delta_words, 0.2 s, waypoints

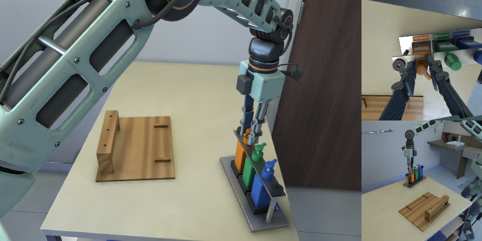R 185 475 628, -1 100 1, 35 1 -94, 25. Base. Camera 623, 1 57 82, 100 -2 0

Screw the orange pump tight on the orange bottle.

R down 2 cw 52 close 3 B500500500
